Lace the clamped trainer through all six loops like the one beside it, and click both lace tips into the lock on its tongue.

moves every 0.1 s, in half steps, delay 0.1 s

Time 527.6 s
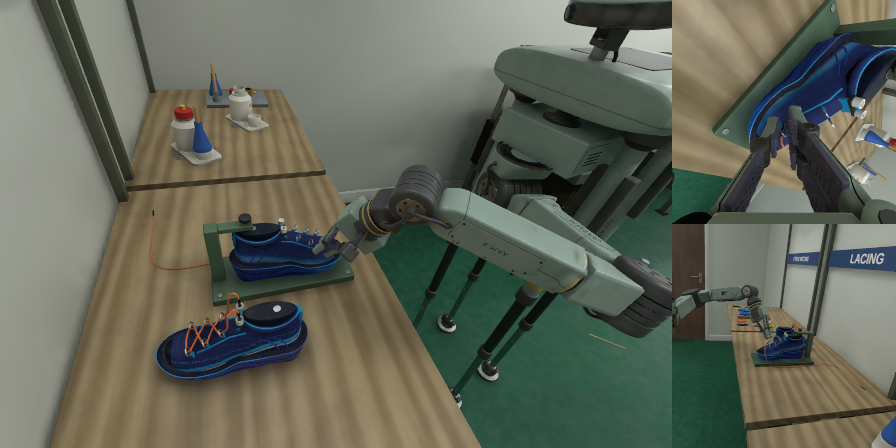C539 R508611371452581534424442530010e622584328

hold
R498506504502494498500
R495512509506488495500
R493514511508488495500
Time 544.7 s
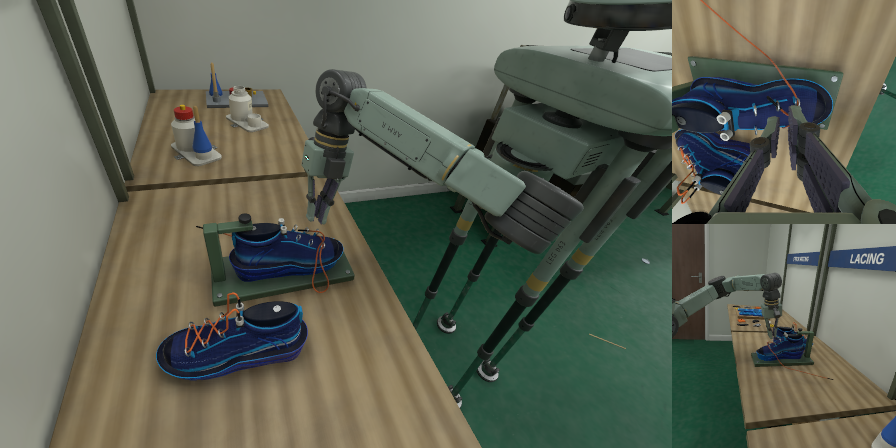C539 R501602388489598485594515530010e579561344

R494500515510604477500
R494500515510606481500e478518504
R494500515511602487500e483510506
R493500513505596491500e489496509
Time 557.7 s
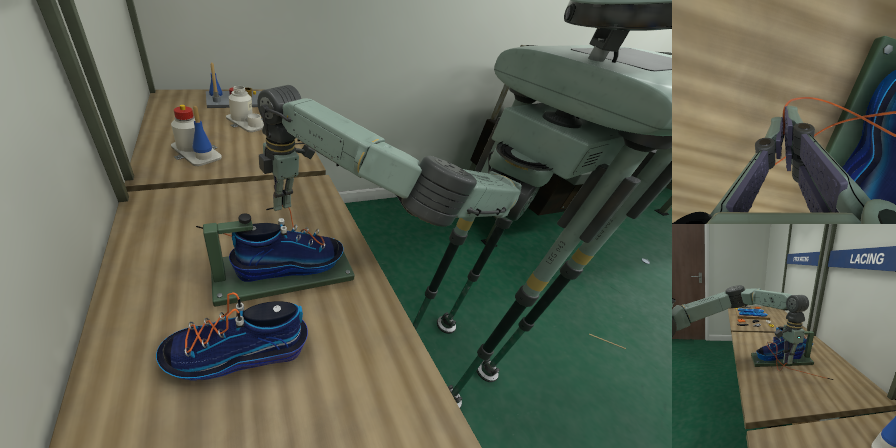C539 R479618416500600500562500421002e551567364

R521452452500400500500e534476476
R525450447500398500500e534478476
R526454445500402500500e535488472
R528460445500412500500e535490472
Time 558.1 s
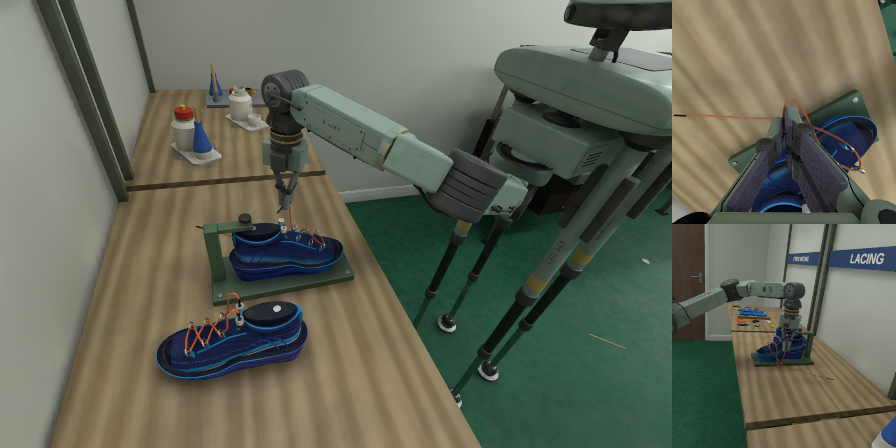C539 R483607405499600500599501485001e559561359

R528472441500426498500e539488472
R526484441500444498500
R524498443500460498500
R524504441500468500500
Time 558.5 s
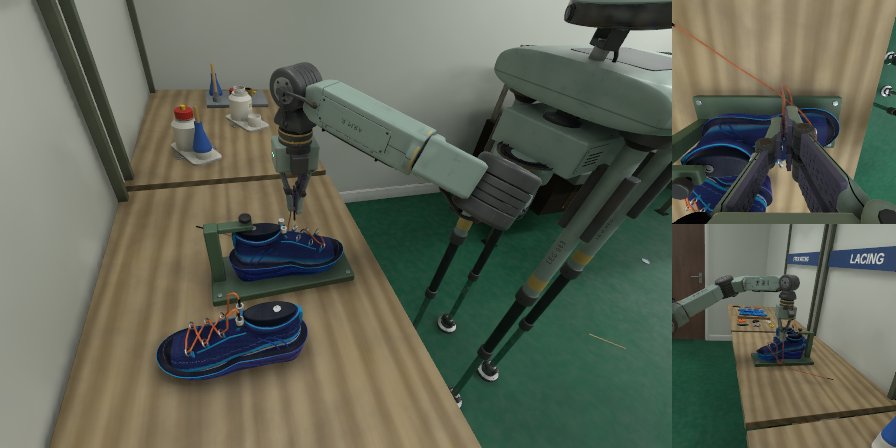C539 R489602393500600500594500534001e567558353

R522506445498482500500
R521506454494498497500
R522506463479526492500
R523508469465554490500
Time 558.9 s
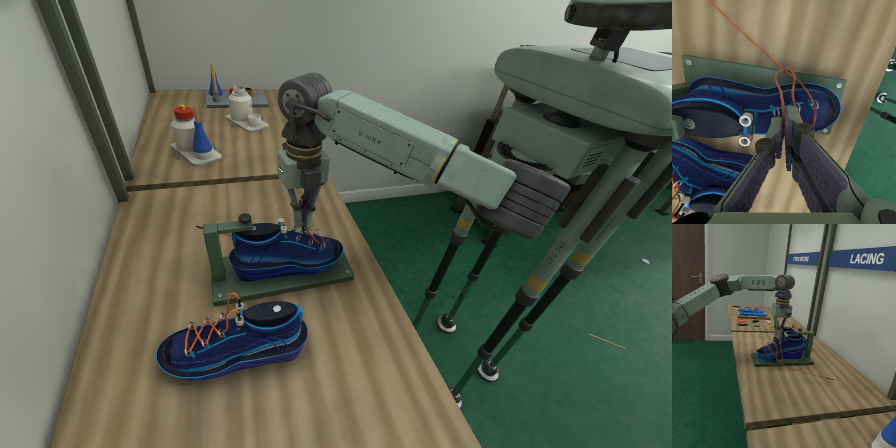C539 R494603382501600496591500542001e575558348

R518506484467568495500
R514504499476572501500
R513504509478574504500e518518478
R513506513477576506500e519530472
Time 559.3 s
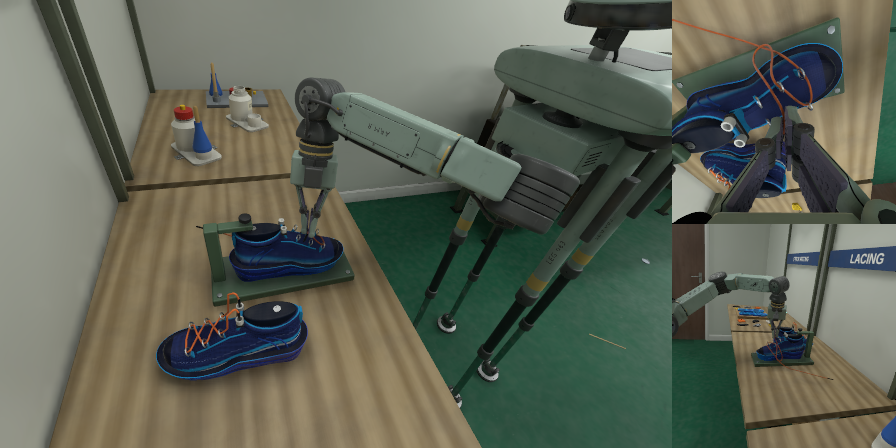C539 R498604379495597475600503492001e577556348

R517508512482572502500
R519508512489566493500
R520510514509556489500
R517514512529548487500
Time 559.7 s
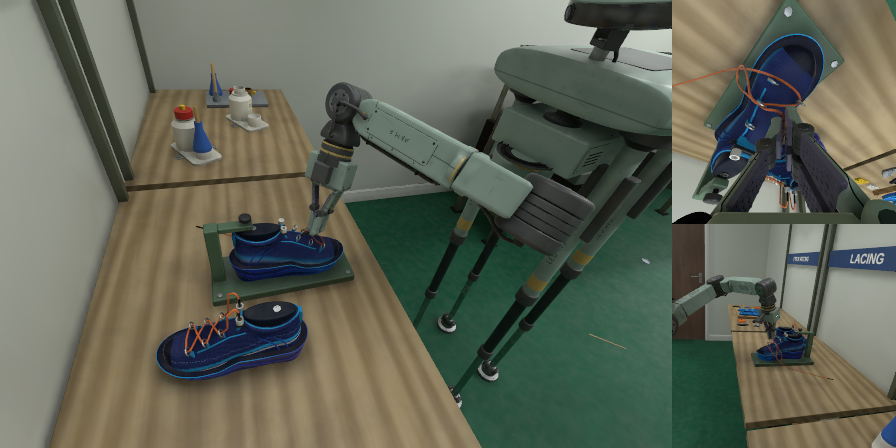C539 R502606382481594471582499443001e582560343

R506512501543526485500e519548472
R495508494544508483500
R493504495527500489500
R498502498510500497500
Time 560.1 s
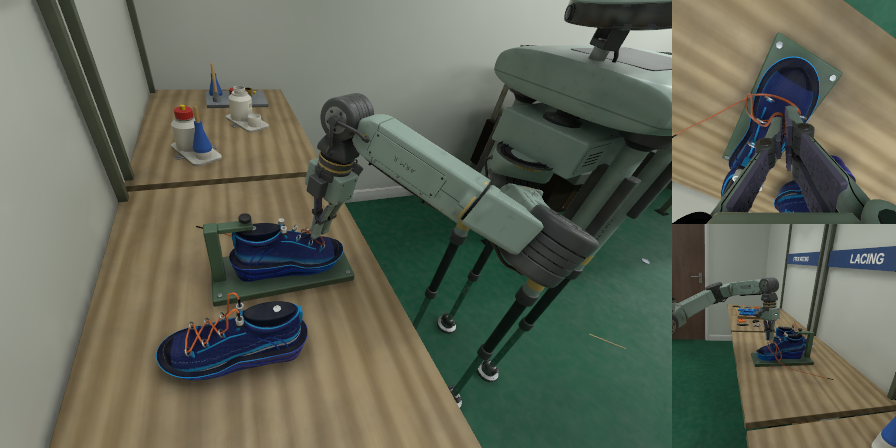C539 R503608382488599502572510432001e586570337

R500500500
hold
hold
hold
hold
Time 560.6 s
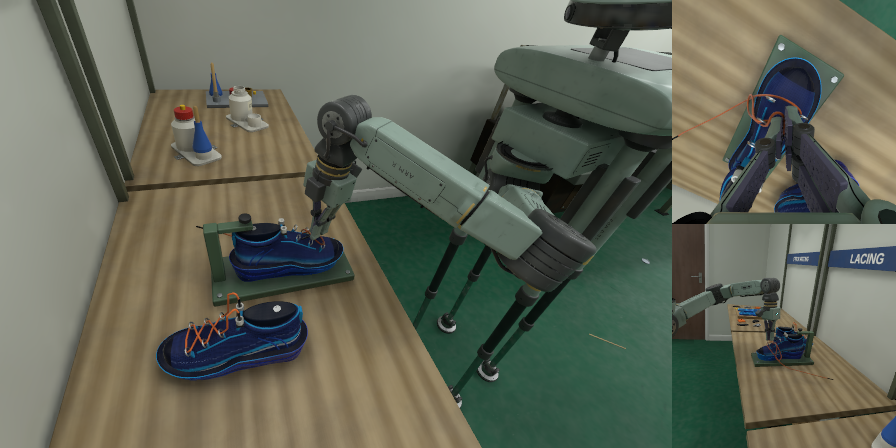C539 R503608382488599503572511432001e585572337

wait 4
R498496500
R496494502
R494494501
R493498495
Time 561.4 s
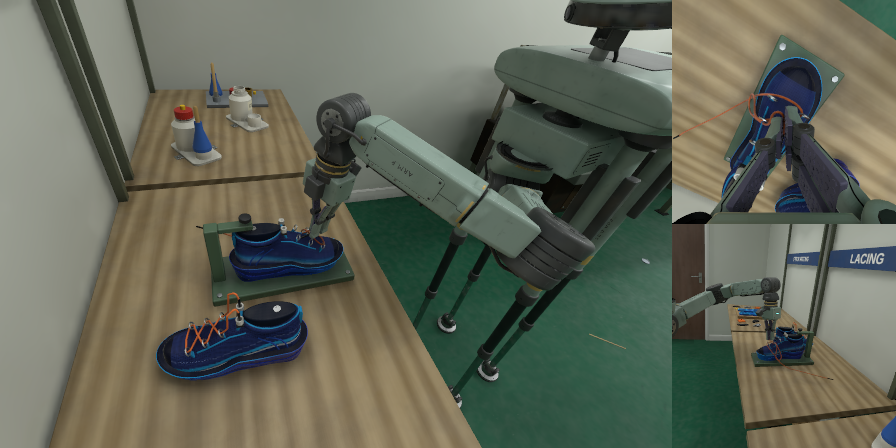C539 R502607382488599503572511432001e585571337

R491500493504498500500
R491500495508494501500
R492500497510492503500
R491498495510490503500
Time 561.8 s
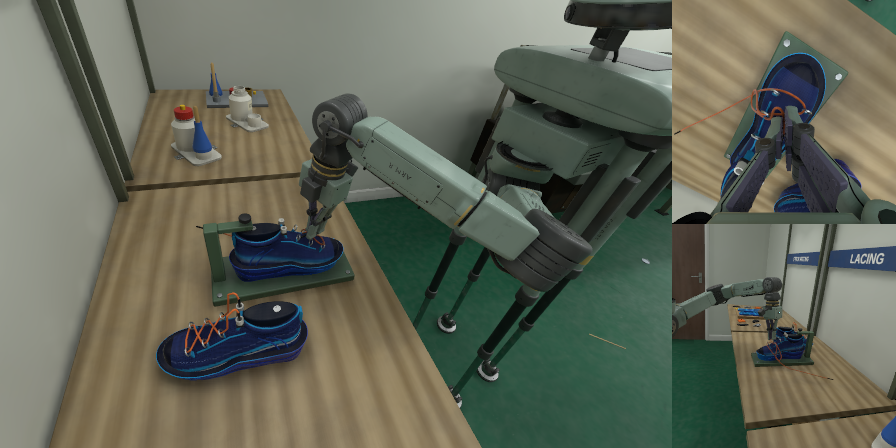C539 R500607381488599507574514434001e584572337

R492498497514484503500
R494500499517480504500
R494500501517476506500
R494498501519472506500
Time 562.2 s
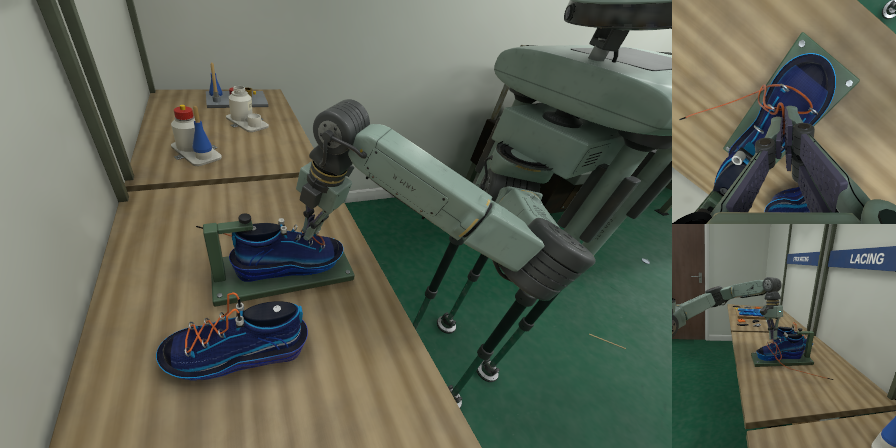C539 R499607381484597515581522446001e586575335

R494498499521472506500
R496498498519474506500
R496500498519476506500
R494500499517476508500
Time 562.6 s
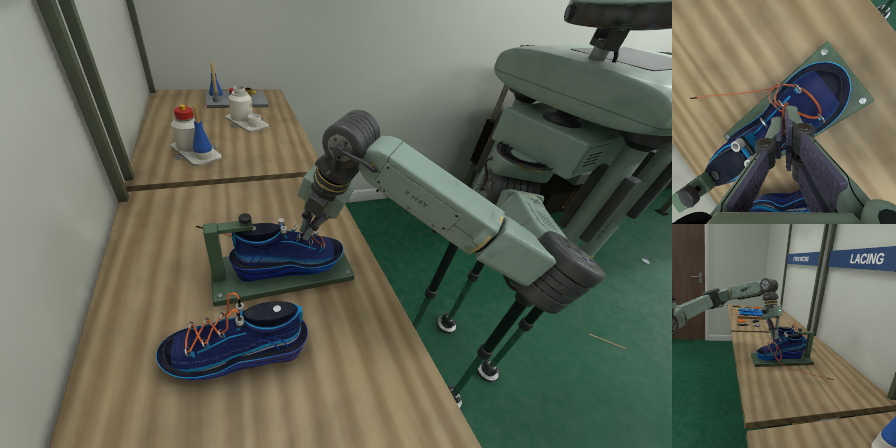C539 R498607381475594525589532467001e591579333

R494500497513474509500
R494500497509472507500
R494500497507472507500
R494500497503472506500
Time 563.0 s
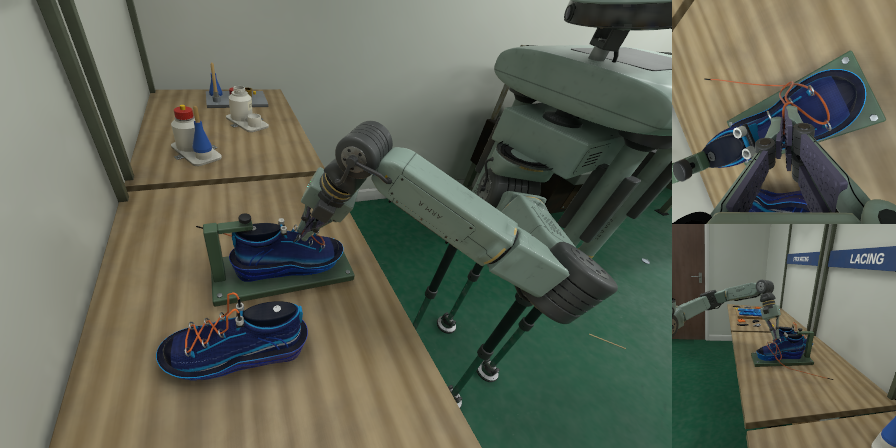C539 R496607380465590527591540488001e596582331

R496500496500480504500
R497498494500488502500
R498498496500494500500
hold
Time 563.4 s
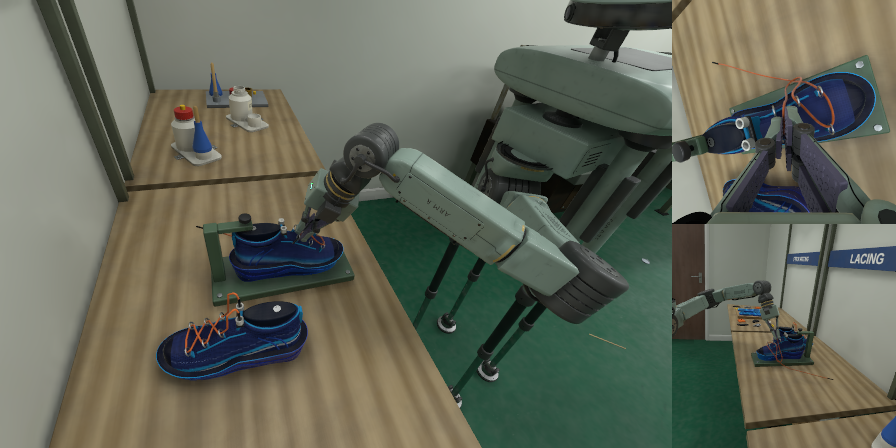C539 R496607379459588523591542501001e599581330

hold
hold
R500500500500500500500
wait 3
R500500500500500500510
R500500500500500500508
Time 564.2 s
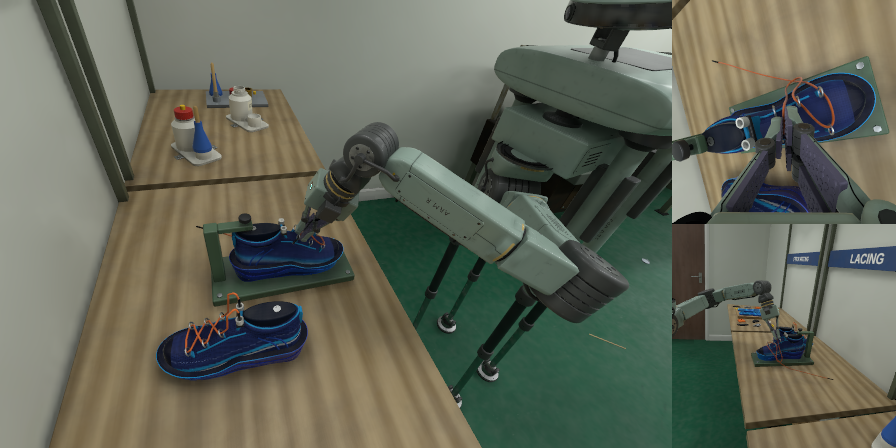C539 R496607379460589523591541501001e599580330

hold
hold
hold
R502496498
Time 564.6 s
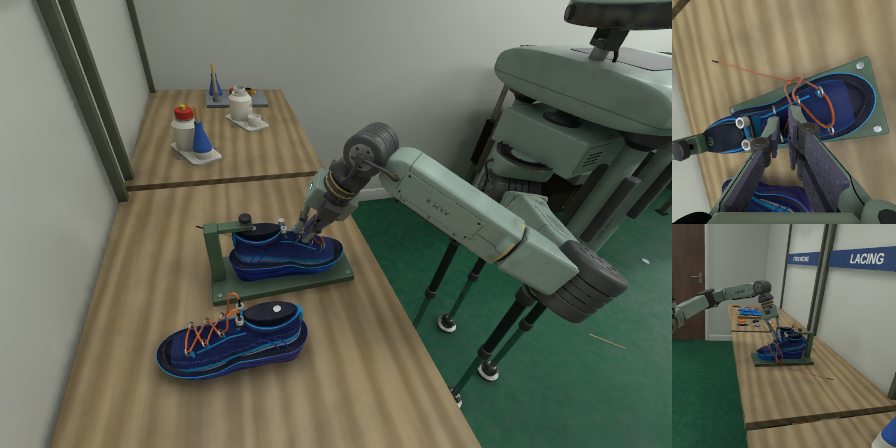C539 R496607379460589523591541502009e599580330

R504488496
R507472493
R511458493
R511462493500498498500
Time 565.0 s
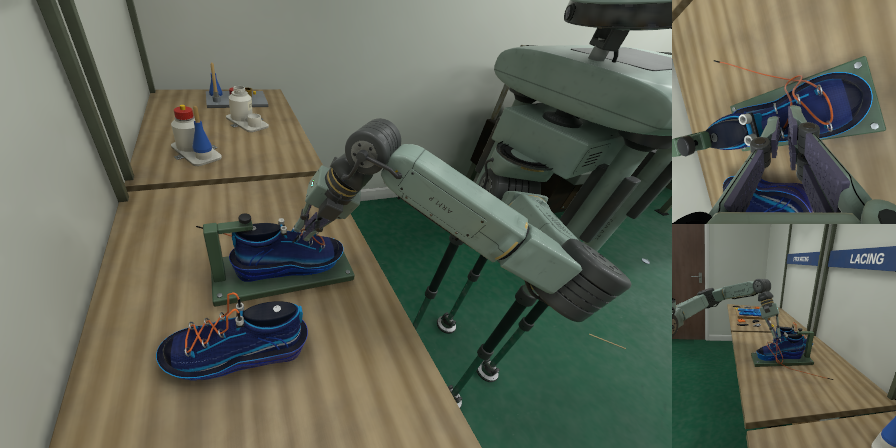C539 R496604378460589523591541502009e599579330

R509476491501492494500
R505490489504474483500
R503496490505452469500
R501498490506430459500
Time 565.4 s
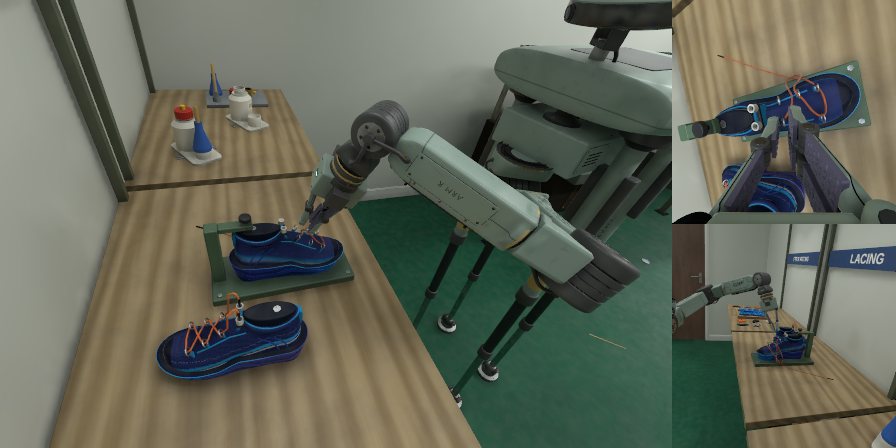C539 R498598376463591521593536510009e600574332

R501500488505410453500e445446536
R503500486501400456500e444454538
R501502488498392460500e444464538
R501500488495394468500e455474531
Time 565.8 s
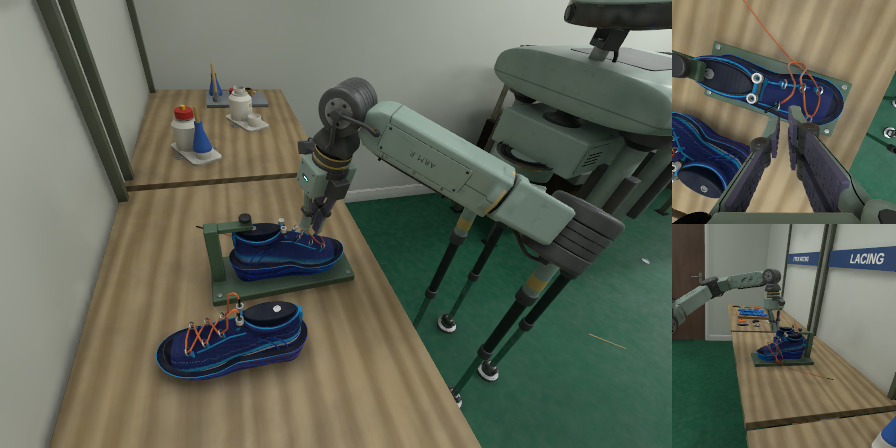C539 R499598374485599508576506565009e590562339

R501500488496400480500e472474525
R501500488501406494500e497490506
R501500490511408507500e518514484
R499502488522406516500e545524469
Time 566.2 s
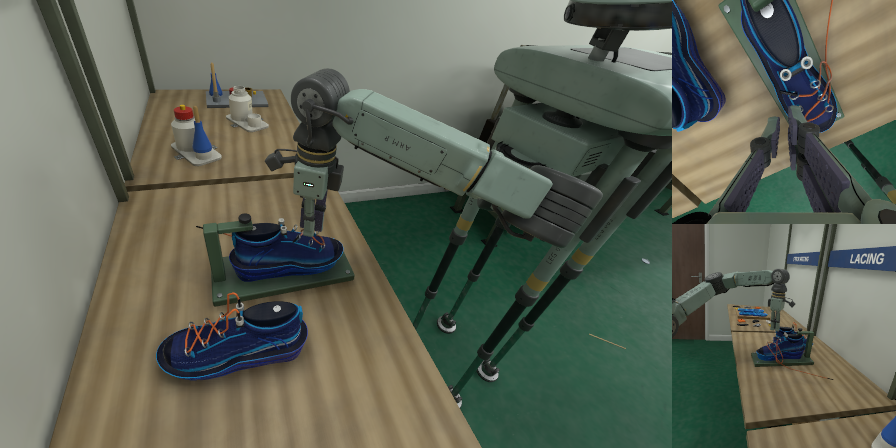C539 R499598371498600501511499599009e584558343

R499504488533406523500e560544457
R499504490543406526500e573560450
R499502490551412525500
R497502490552426521500
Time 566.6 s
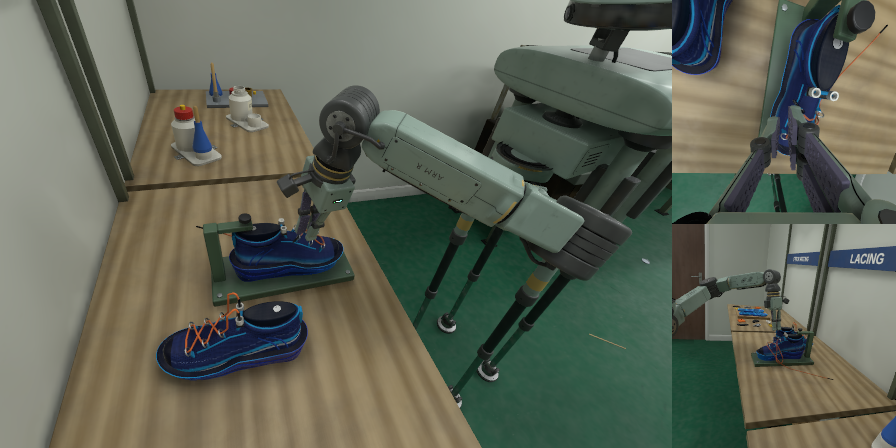C539 R499599369478596516447474581009e595566335

R497504492548440517500
R495506494537458512500
R494510497525476507500
R488518503512490503500
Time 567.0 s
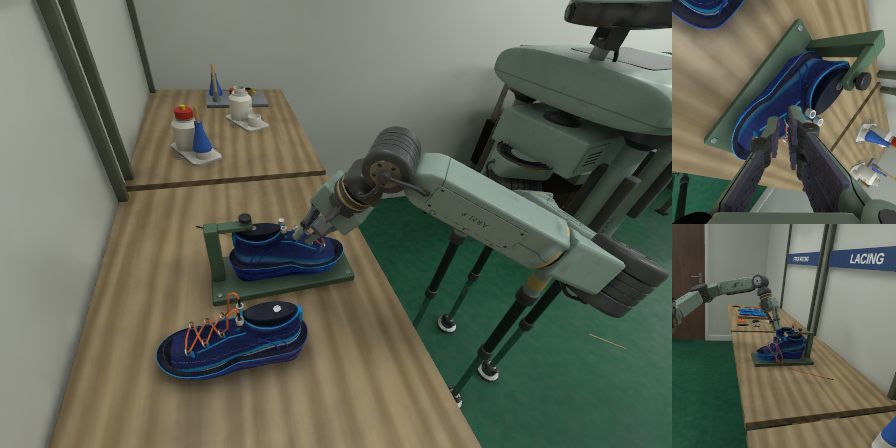C539 R498599367455583531425445536009e610576329

R485526510
R487522509
hold
hold
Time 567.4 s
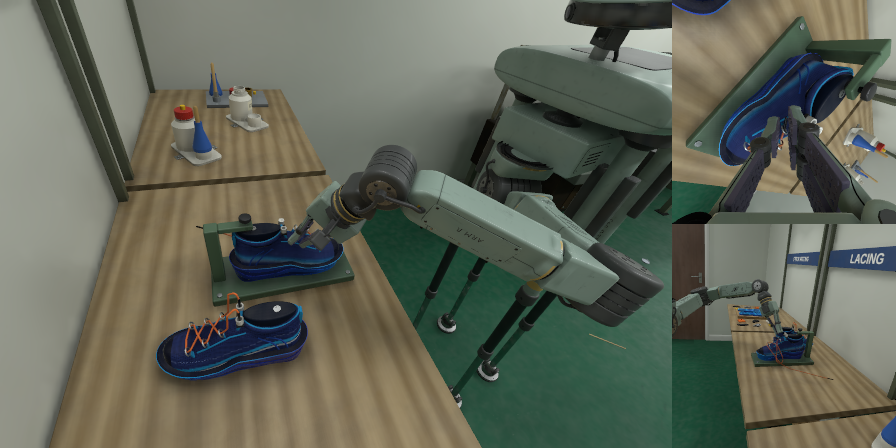C539 R495604369452581534424443530009e609579329

hold
R494506503498502502500
R489514507
R489516507
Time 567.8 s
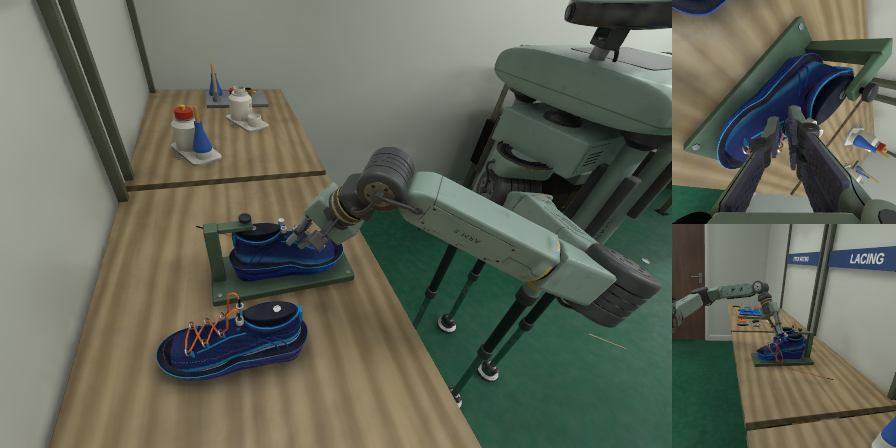C539 R494605369452581534425442531009e609580329

R490512505
R492512505
R494510505
R496506502
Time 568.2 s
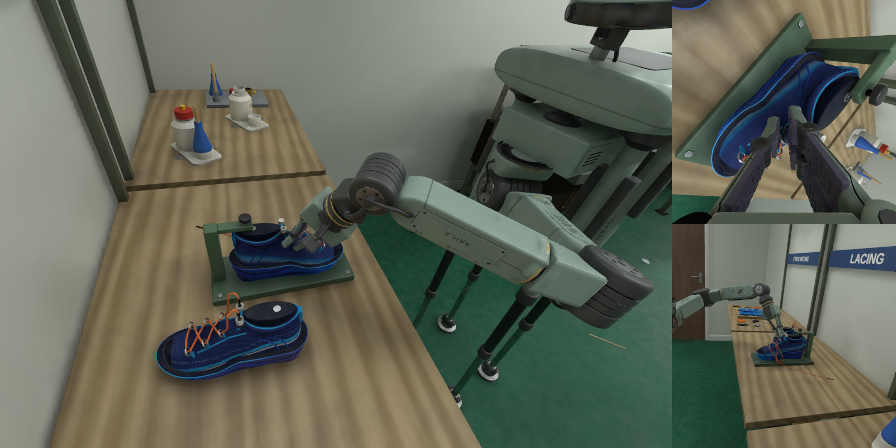C539 R493608370452581534425442531009e607581329

hold
hold
R500500500500500500491
hold
hold
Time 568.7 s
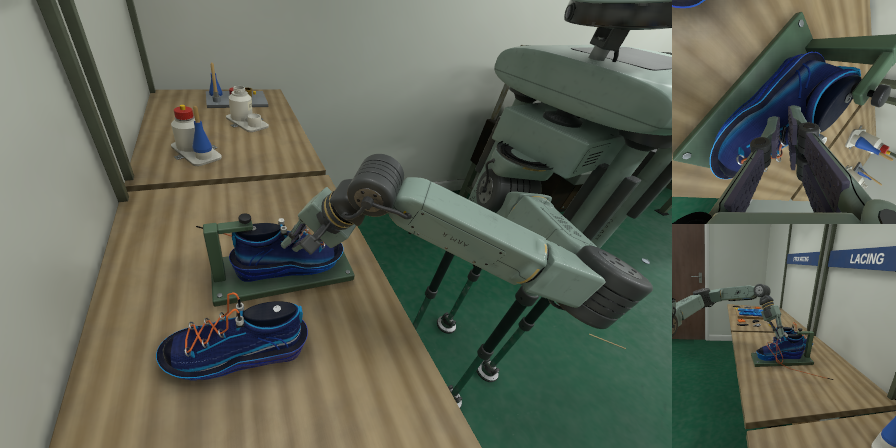C539 R492608371452581534425442531008e607581329

hold
hold
hold
hold
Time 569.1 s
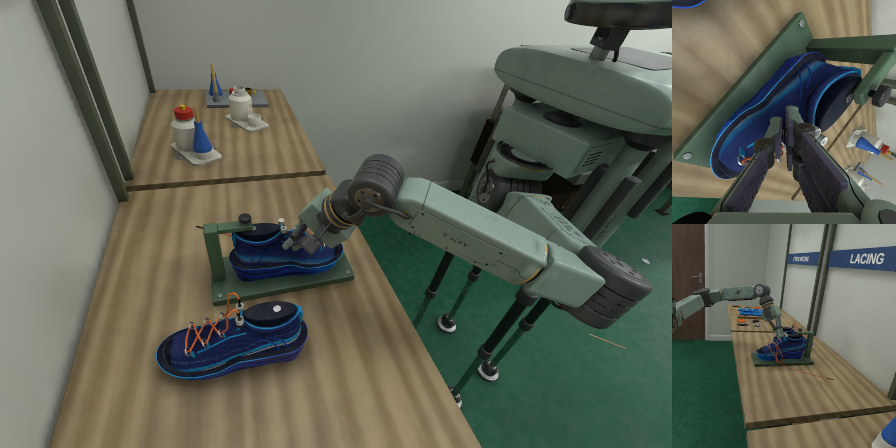C539 R492608370452581533425442531003e607581329

hold
R495498494
R493496487500500500500
R492494479495498494500
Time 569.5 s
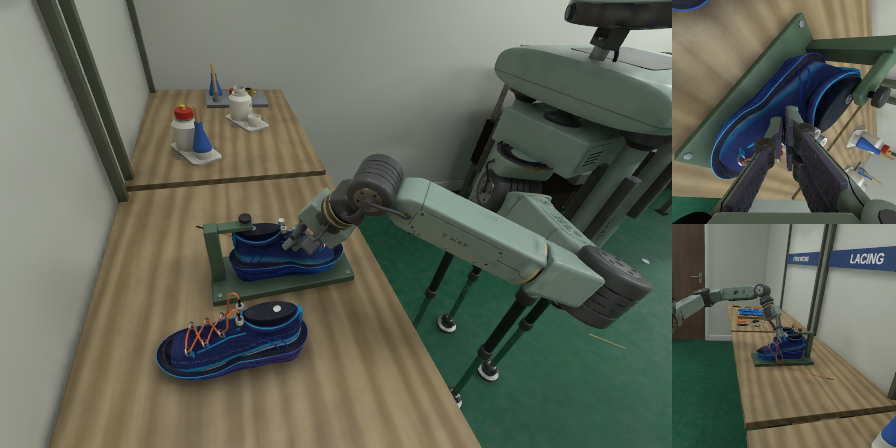C539 R492608370452581534425442531003e607581329

R495492476490496483500
R499490474478492466500
R499488476469488451500e416416545
R498486484466486443500e393436555
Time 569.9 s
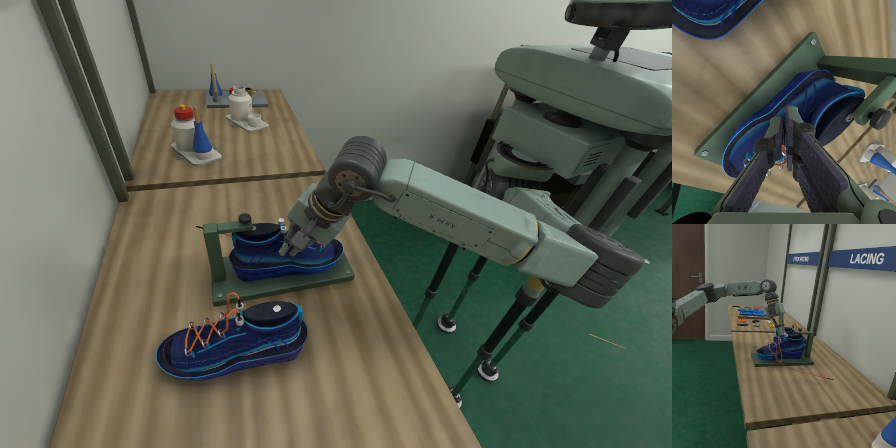C539 R491606364466591523415460533003e600573332

R499488490466486445500e390448564
R505490489474490461500
R515492486484494478500
R537498468
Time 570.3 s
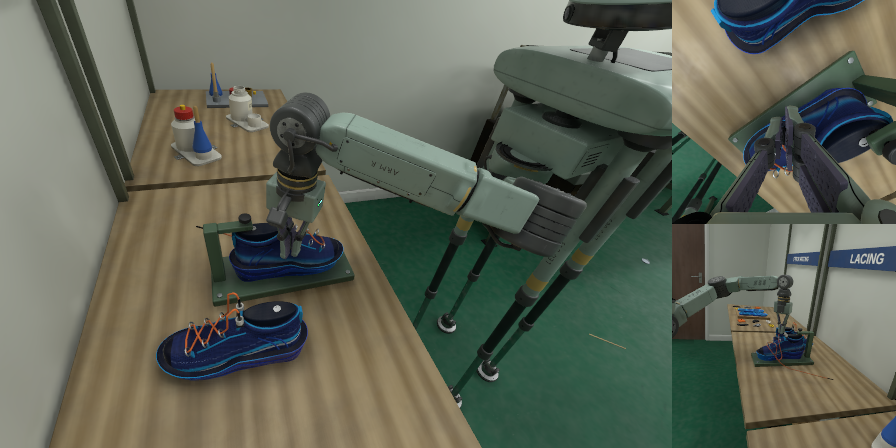C539 R492603362498600502405497530003e580562343

R553500450
R559500433
R553498430
R548494423
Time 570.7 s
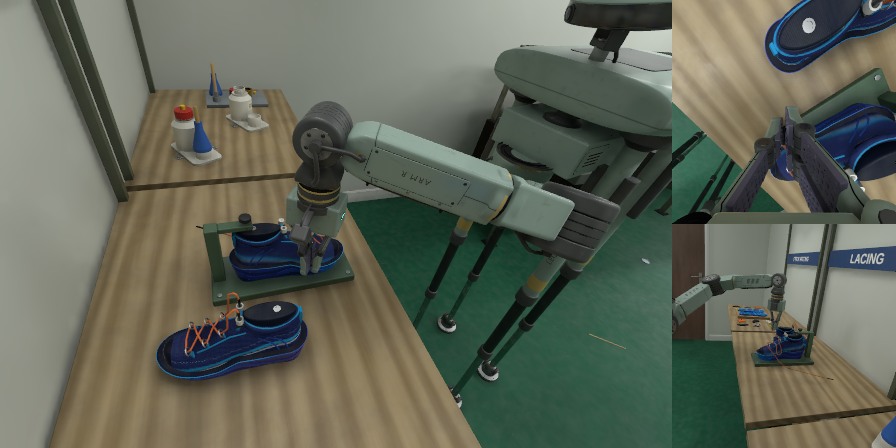C539 R502603351499600500404499529003e589560340

R546488419
R540488425
R535490434
R532490438
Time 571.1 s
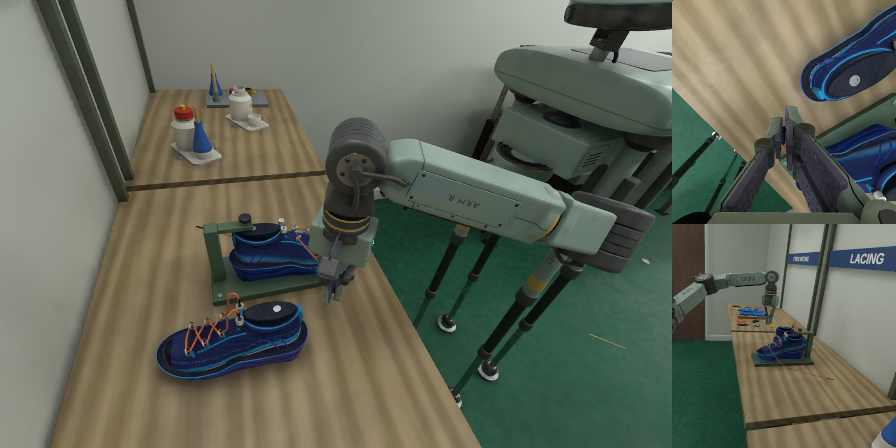C539 R512601334499600501404499530003e599561336

R527492447498498498500
R517506472498492498500
R506526499500484500500
R493564529500464500500
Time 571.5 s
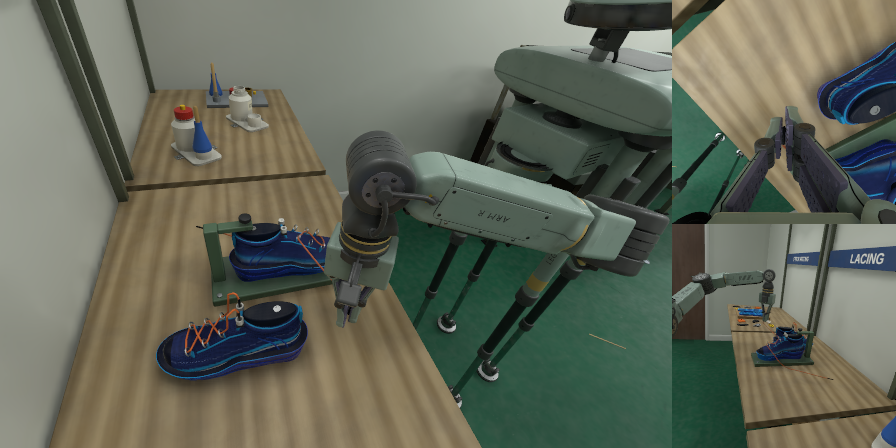C539 R517601326500600500403500525003e604561336

R485598550500444500500
R485610552500436500500e499532486
R488598539500440502500
R493584527500450502500
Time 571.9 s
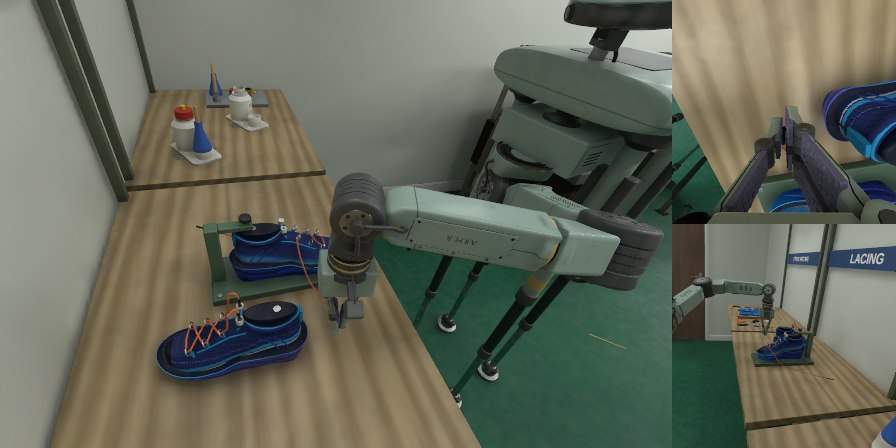C539 R514621335500600500401500486003e604566333

R496574519502460500500
R502548498502478500500
R508528481
R508510483500498502500
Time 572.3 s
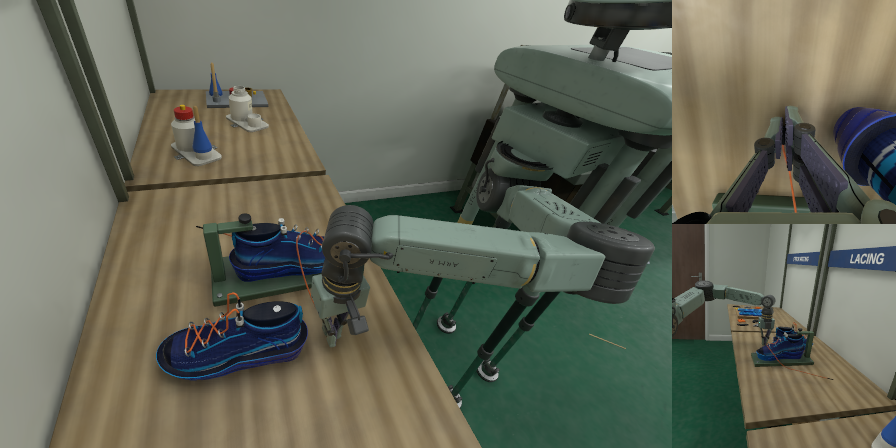C539 R514635337500600500407500463003e604571332

R501502494500500500518
R500500500498500500500
hold
R500500500500500500500
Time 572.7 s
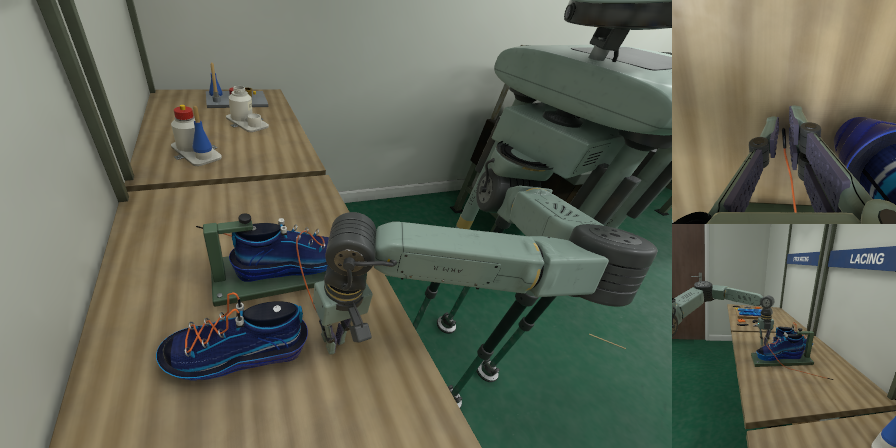C539 R514636335500600500407500462016e605572331

hold
R500500500
R500496500
R499482506
